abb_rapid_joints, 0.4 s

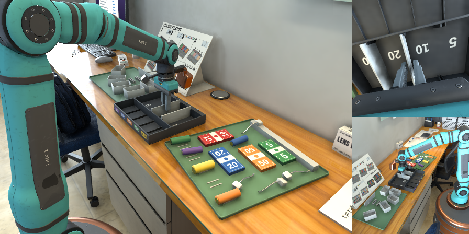R joints -36 4 112 0 65 24, 545 351 40, -1 -1 -100, -21 98 0, 16. Camera 198 -577 561, 34 80 -50, 92 -39 0
MoveAbsJ [-36.0,3.7,111.8,-0.1,64.9,23.7], vmax, fine, tool0;
g_MoveTo 15.9;

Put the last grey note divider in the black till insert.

MoveAbsJ [-36.1,2.8,109.5,0.1,67.8,24.4], vmax, fine, tool0;
